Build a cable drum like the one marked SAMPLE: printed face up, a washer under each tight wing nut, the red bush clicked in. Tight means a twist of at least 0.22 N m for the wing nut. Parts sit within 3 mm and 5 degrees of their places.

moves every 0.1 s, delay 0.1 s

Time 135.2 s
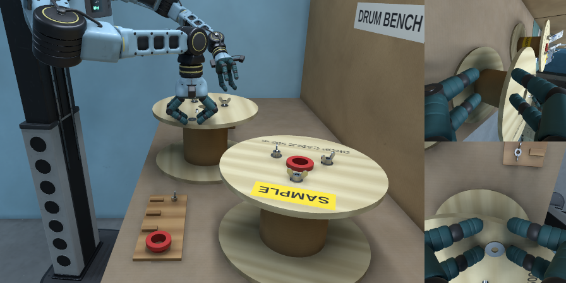C523 R487577467500600500400500491021t519482609i519519609m481519609r481481609e428515419 L516570560525554420506416445038t519527631i519473631m481473631r481527631e446505643

R499501501t500505500i500495500m500495500r500505500
Rt500502500i500498500m500498500
Rt500504497i500494496m500494496r500506496
R499499500t500508494i500487490m500487491r500512491
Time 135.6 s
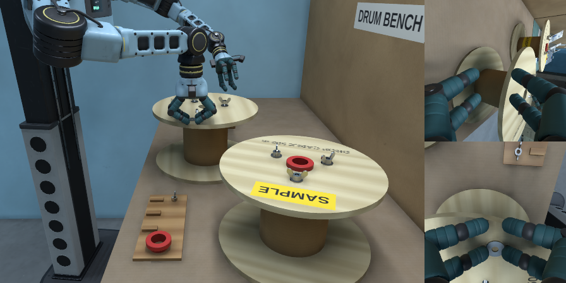C523 R487577467500600500400500491011t519487608i519514608m481514608r481485608e428515419 L516570560525554420506416445038t519527631i519473631m481473631r481527631e446505643

R499495499t500510493i500484488m500484488r500516488
R499489500t500506496i500491493m500485489r500515489
R499486501t500495505i500508507m500498501r500502501
R499489502r500503501
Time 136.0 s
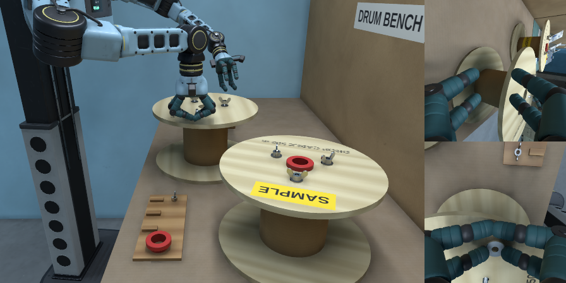C523 R487575467500600500400500491000t519492605i519505603m481514609r481485609e428514419 L516570560525554420506416445038t519527631i519473631m481473631r481527631e446505643

hold
Rt500498501
hold
Rt500498500i500503501m500502500r500498500
R499501500t500495500i500505500m500505500r500494500
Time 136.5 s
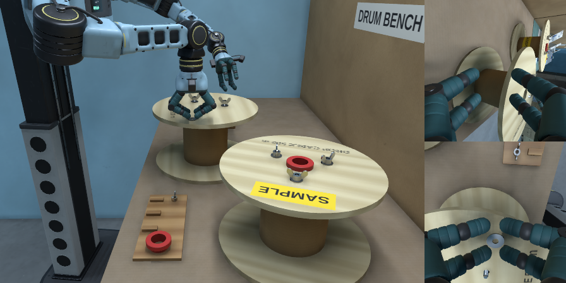C523 R487574468500600500400500491009t519487609i519512609m481512609r481488609e428514419 L516570560525554420506416445038t519527631i519473631m481473631r481527631e446505643

R499502500
R498504500
R498506500
R498507500i500501500
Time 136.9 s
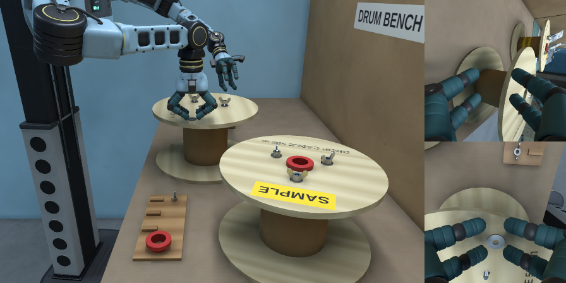C523 R487574468500600500400500491018t519483609i519517609m481517609r481483609e428514419 L516570560525554420506416445038t519527631i519473631m481473631r481527631e446505643

R499508500
R499506500
hold
hold
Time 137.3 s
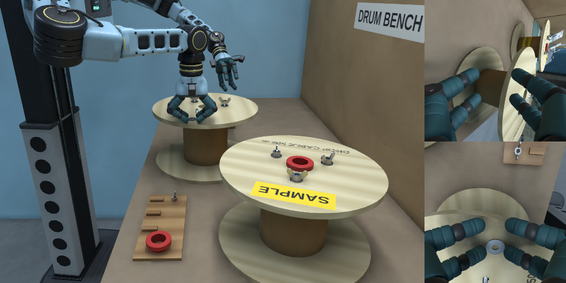C523 R487577468500600500400500491019t519483609i519518609m481517609r481482609e428515419 L516570560525554420506416445038t519527631i519473631m481473631r481527631e446505643

hold
R499500500t500502500i500498500m500497500r500503500
Rt500502499i500497499m500497498r500503498
R499501500t500507495i500489493m500489493r500511493
Rt500502499i500496498m500496498r500504498
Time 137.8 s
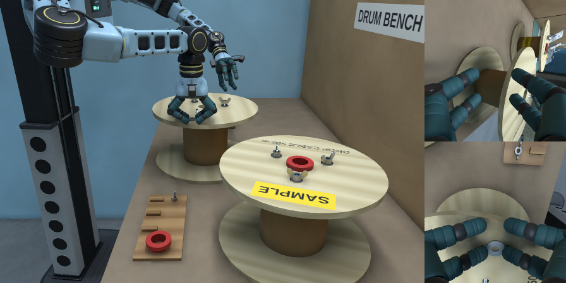C523 R487577468500600500400500491012t519486607i519514607m481513607r481486607e428515419 L516570560525554420506416445038t519527631i519473631m481473631r481527631e446505643

Rt500507496i500490494m500490494r500510494
Rt500500501i500499501m500500501r500501501
Rt500505498i500493497m500493497r500507497
Rt500498504i500505505m500505505r500495505
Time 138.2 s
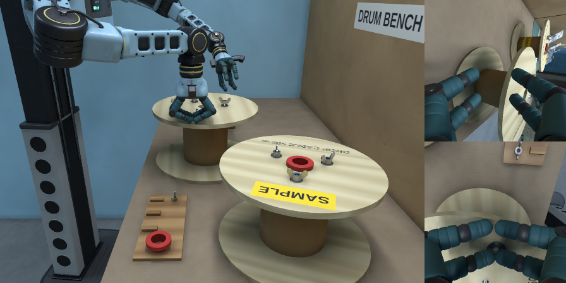C523 R487577468500600500400500491001t519490606i519507605m481507605r481493605e428515419 L516570560525554420506416445038t519527631i519473631m481473631r481527631e446505643

hold
Rt500497503m500506504
hold
Rm500504502r500497502
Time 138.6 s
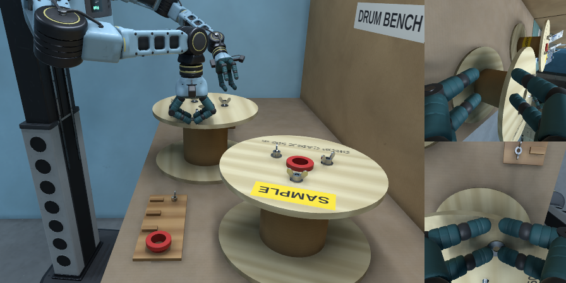C523 R487577468500600500400500491008t519488609i519512609m481511608r481489608e428515419 L516570560525554420506416445038t519527631i519473631m481473631r481527631e446505643

Rt500494500i500506500m500509502r500491502
Rm500510502r500490502
Rt500496500m500510502r500490502
Rr500498500
R498501500m500506503r500501500
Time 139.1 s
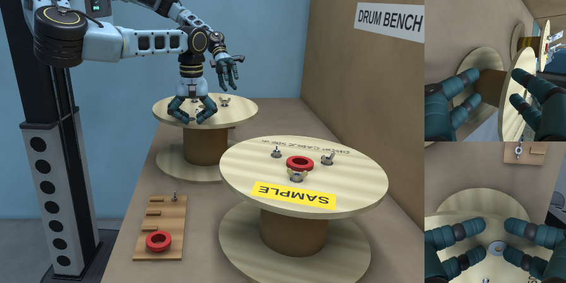C523 R487577468500600500400500491019t519482609i519517609m481519608r481480610e428515419 L516570560525554420506416445038t519527631i519473631m481473631r481527631e446505643

R497501500m500499501r500502500
R497502500r500502500
Rm500498500
Rm500498500
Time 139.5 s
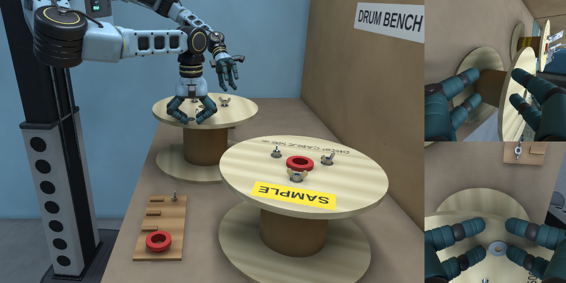C523 R487577468500600500400500491019t519482609i519518609m481519609r481482609e428515419 L516570560525554420506416445038t519527631i519473631m481473631r481527631e446505643

Rr500501500
Rm500498501
hold
Rt500505500i500495500m500495500r500505500
hold
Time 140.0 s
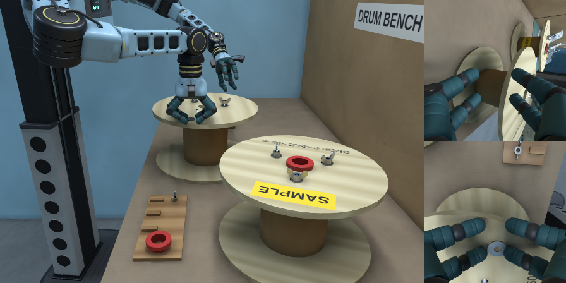C523 R487577468500600500400500491017t519484609i519517609m481516609r481484609e428515419 L516570560525554420506416445038t519527631i519473631m481473631r481527631e447505643

Rt500501500i500499500m500499500r500501500
Rt500505496i500490493m500491494r500509494
Rt500510492i500483486m500484488r500516488
Ri500482486m500483487r500517487
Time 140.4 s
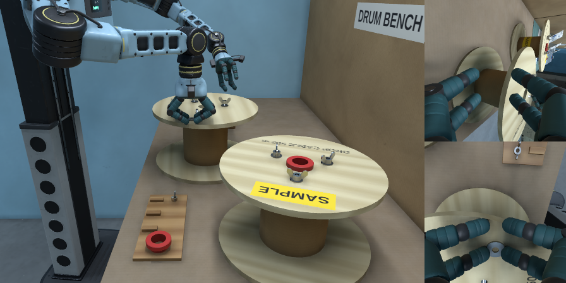C523 R487577468500600500400500491001t519491605i519508604m481514608r481486608e428515419 L516570560525554420506416445038t519527631i519473631m481473631r481527631e447505643

Rt500504498i500492495m500484489r500515489
Rt500494505i500509508m500498501r500501501
Rr500502501
Rm500498501r500502501
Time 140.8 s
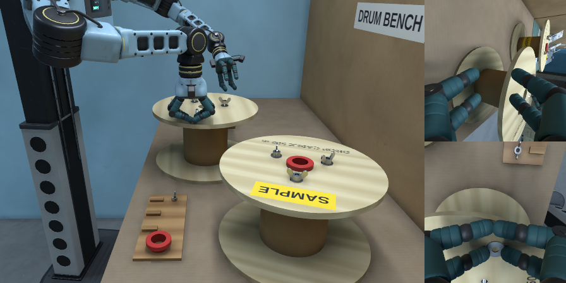C523 R487577468500600500400500491004t519489608i519509607m481514609r481486609e428515419 L516570560525554420505416445038t519527631i519473631m481473631r481527631e447505643

R499500500
Ri500501501
Rm500497500r500503500
Rm500497500
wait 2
R499497500m500496499r500504499
R499491500
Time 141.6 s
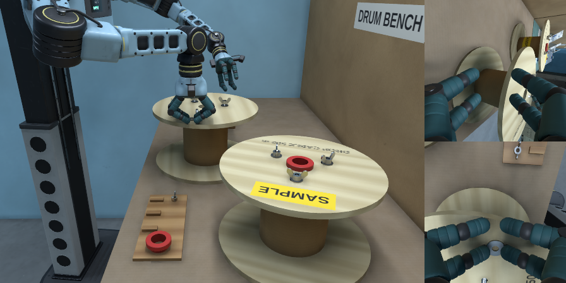C523 R487577468500600500400500491009t519487609i519512609m481514610r481486610e428515419 L516570560525554420506416445038t519527631i519473631m481473631r481527631e447505643

R500483503r500504498
R500478508m500496498
R502480521m500496497r500504497
R505484532
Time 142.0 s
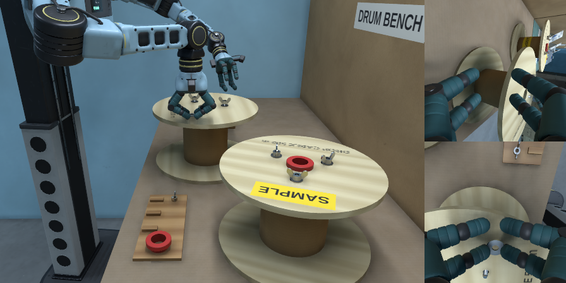C523 R487572469500600500400500491009t519487609i519512609m481514611r481486611e429514420 L516570560525554420506416445038t519527631i519473631m481473631r481527631e446505643

R506490537m500495496r500504496
R505495534r500505496
R504498526m500495496
R501499518m500495496r500505496
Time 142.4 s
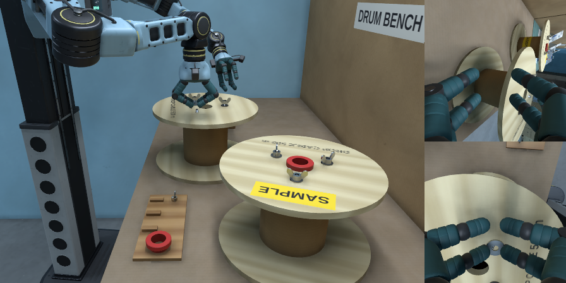C523 R489569480500600500400500491009t519487609i519512609m481513610r481486610e436516426 L516570560525554420506416445038t519527631i519473631m481473631r481527631e446505643

R500499510
Rm500495496r500506496
Rm500495495r500506496
Rm500494495r500506495
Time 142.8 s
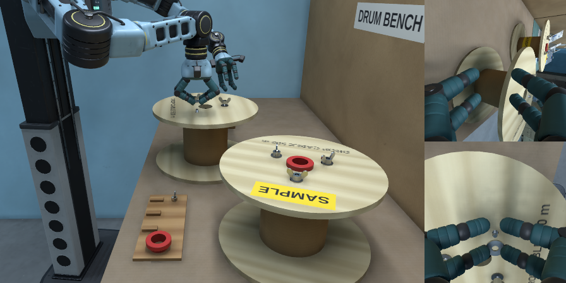C523 R490569484500600500400500491009t519487609i519512609m481514610r481486610e437517427 L516570560525554420506416445038t519527631i519473631m481473631r481527631e446505643

hold
hold
Rr500507495
R499500499t500499500i500502500m500495496r500505496
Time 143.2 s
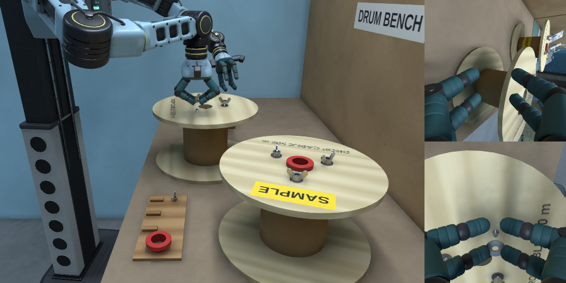C523 R490569484500600500400500491009t519487609i519512609m481514609r481486609e437517427 L516570560525554420506416445038t519527631i519473631m481473631r481527631e446505643

R499504499
R499509499t500499500
R499513500m500495496r500505496
R499515500
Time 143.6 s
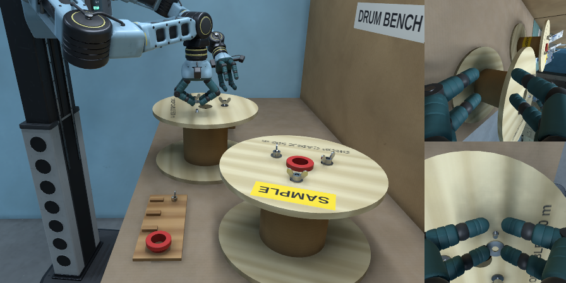C523 R490570484500600500400500491012t519486609i519514609m481514609r481486609e437517428 L516570560525554420506416445038t519527631i519473631m481473631r481527631e446505643

R498514500
R498513500
R499510500
R499509499
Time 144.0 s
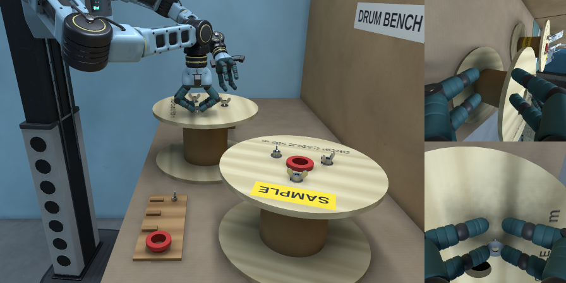C523 R490575484500600500400500491012t519486609i519514609m481514609r481486609e437519428 L516570560525554420506416445038t519527631i519473631m481473631r481527631e446505643

hold
hold
hold
Rm500496497
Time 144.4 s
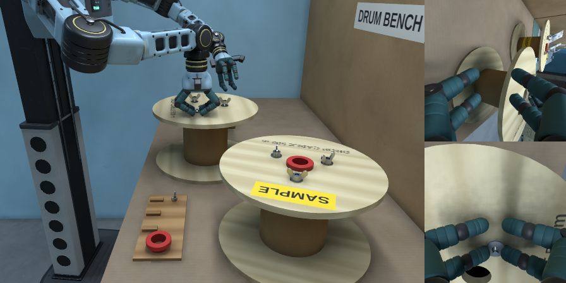C523 R490577484500600500400500491012t519486609i519514609m481514609r481486609e436519428 L516570560525554420506416445038t519527631i519473631m481473631r481527631e446505643

R499500500r500505497
hold
Rt500492500i500508500m500504497r500496498
Rm500506498r500495498
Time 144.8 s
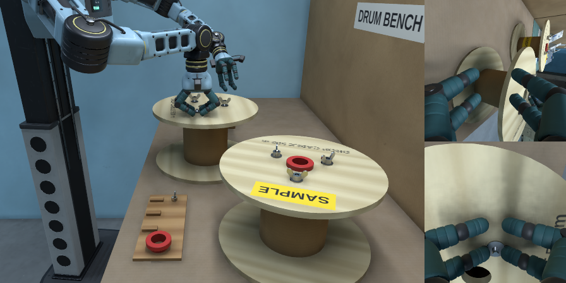C523 R490577484500600500400500491016t519484609i519516609m481514608r481486608e436519428 L516570560525554420506416445038t519527631i519473631m481473631r481527631e446505643

Rm500507499r500493499
Rm500505502r500494502
Rm500503502
Rm500502502
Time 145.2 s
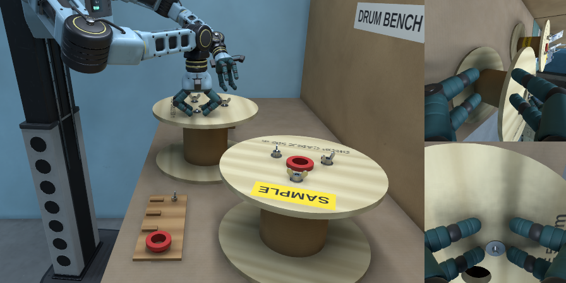C523 R490577484500600500400500491028t519478609i519522609m481521608r481479609e436519428 L516570560525554420506416445038t519527631i519473631m481473631r481527631e446505643

R499497499
R499492499
R499484499
R498476500
R499473500
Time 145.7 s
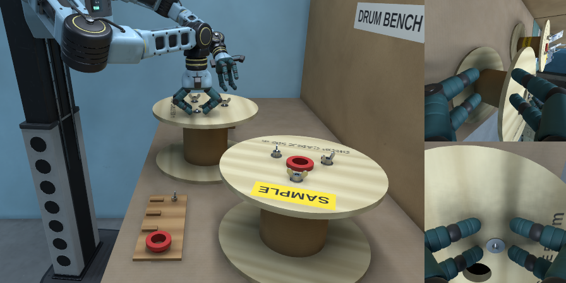C523 R490574484500600500400500491028t519478609i519522609m481522609r481478609e437518428 L516570560525554420506416445038t519527631i519473631m481473631r481527631e446505643

R499476500
R499484500
hold
R499496500
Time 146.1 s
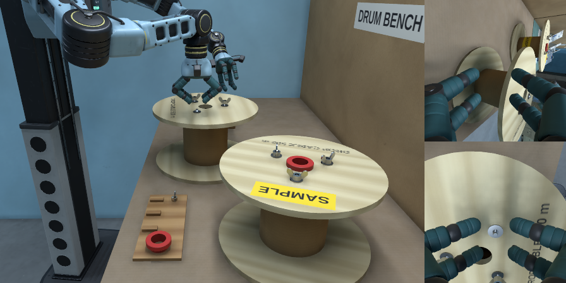C523 R490567484500600500400500491028t519478609i519522609m481522609r481478609e438516427 L516570560525554420506416445038t519527631i519473631m481473631r481527631e446505643

hold
hold
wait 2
Rt500496506i500504506m500504506r500495506
Rt500484516i500517517m500517517r500483517
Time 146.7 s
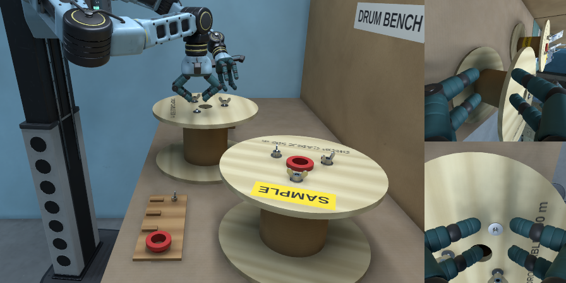C523 R490567484500600500400500491028t519478610i519522610m481522609r481478609e438516427 L516570560525554420506416445038t519527631i519473631m481473631r481527631e446505643

Rt500469520i500532521m500533521r500467521
Rt500466515i500537515m500538515r500463515
Rt500474506i500525507m500525507r500475507
Rt500486501i500515501m500515501r500485501
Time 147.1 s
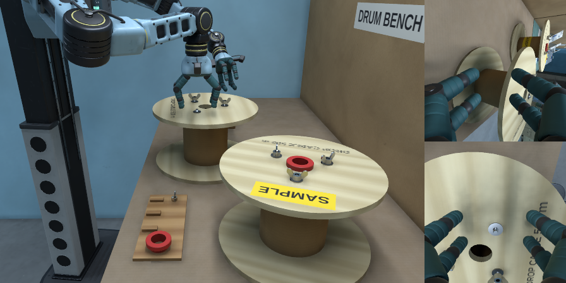C523 R490567484500600500400500491097t519443632i519556631m481557631r481444631e438516427 L516570560525554420506416445038t519527631i519473631m481473631r481527631e446505643

Rt500495499
Ri500503499
R498500498t500504500i500496500m500496500r500505500
R497499494t500512500i500489500m500488500r500512500
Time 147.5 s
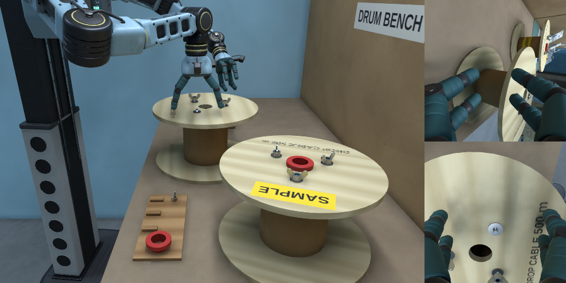C523 R490567484500600500400500491112t519436631i519564631m481565631r481435631e438516427 L516570560525554420506416445038t519527631i519473631m481473631r481527631e446505643

R495498487500501500500t500512500i500489500r500511500
R491497473t500510499i500490499m500490499r500511499
R487496459500502500500t500511499i500490499m500490499r500511499
R483495446500503500500t500511500i500489500m500489500r500511500
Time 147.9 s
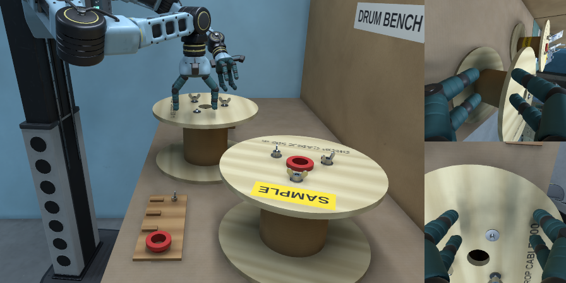C523 R488566477500600500400500492084t519451631i519551631m481551631r481450631e433514422 L516570560525554420506416446038t519527631i519473631m481473631r481527631e446505643

R480496438500504500500t500513500i500488500m500488500r500512500
R479500434500504500500t500513500i500488500m500488500r500512500
R478508434500504501500t500512500i500489500m500489500r500512500
R481522441500504501500t500512500i500488500m500488500r500512500
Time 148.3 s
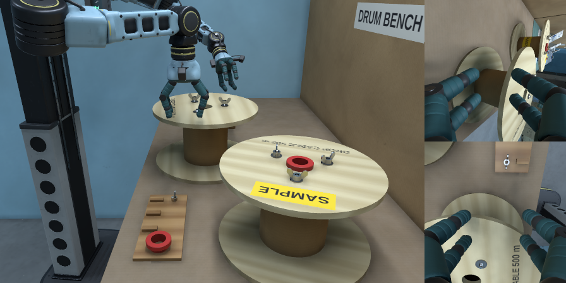C523 R482566456500600501400500496054t519467631i519537631m481537631r481464631e419507412 L516570560525554420505416445038t519527631i519473631m481473631r481527631e446505643

R484538450499505500500t500505500i500488500m500488500r500512500
R488552463499505500500t500505500i500495500m500494500r500505500
R491561475499504500500i500494500m500495500r500505500
R494565485499504500500t500504499i500495499m500495499r500505499
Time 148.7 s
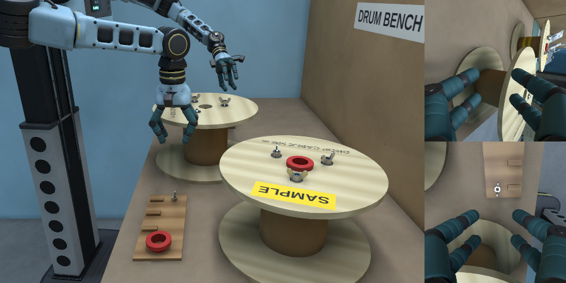C523 R478581442500600500400500501037t519474631i519528631m481528631r481473631e411506409 L516570560525554420506416445038t519527631i519473631m481473631r481527631e446505643

R495566491500503500500t500510498i500484496m500484496r500516496
R497559494500503499500t500500501i500499500m500498500r500501500
R497550496499503499500t500497501
R498536498
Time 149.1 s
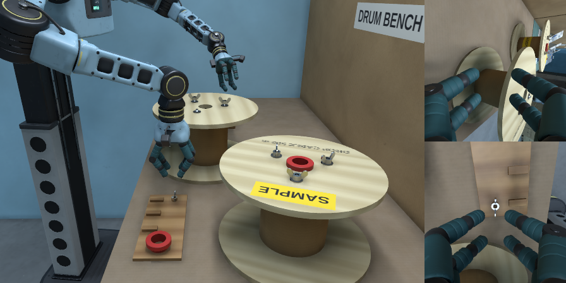C523 R477601439499600501400499505029t519477631i519522630m481521630r481479630e413513412 L516570560525554420506416445038t519527631i519473631m481473631r481527631e447505643

R498525499
R498513500i500501500
R499506500r500499500
hold
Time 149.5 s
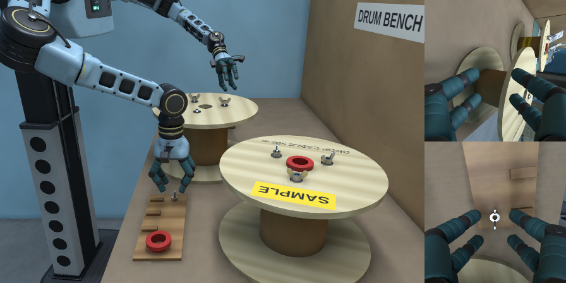C523 R476607439500600500400500506033t519475631i519524631m481524631r481476631e414516414 L516570560525554420506416445038t519527631i519473631m481473631r481527631e446505643

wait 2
R499499501
hold
R499501501t500505500i500495500m500495500r500505500
R499504500
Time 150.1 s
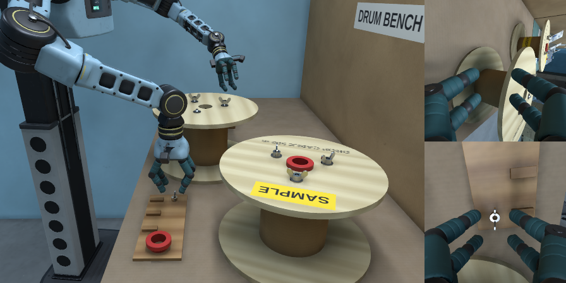C523 R476607439500600500400500506031t519476631i519524631m481523631r481477631e414516414 L516570560525554420506416445038t519527631i519473631m481473631r481527631e446505643

R499509501500501500500t500505500i500495500m500495500r500505500
R499514501t500505500i500495500m500495500r500505500
R499516501t500505500i500495500m500495500r500505500
R499514500t500505500i500495500m500495500r500505500
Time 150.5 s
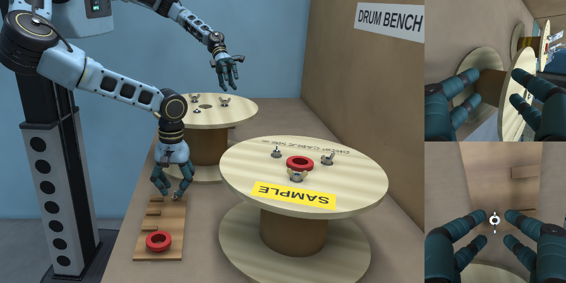C523 R476611439500600500400500507018t519483631i519517631m481517631r481483631e414518415 L516570560525554420506416445038t519527631i519473631m481473631r481527631e447505643

R499510500t500505500i500495500m500495500r500505500
Rt500505500i500495500m500495500r500505500
Rt500505500i500495500m500495500r500505500
Rt500505500i500495500m500495500r500505500
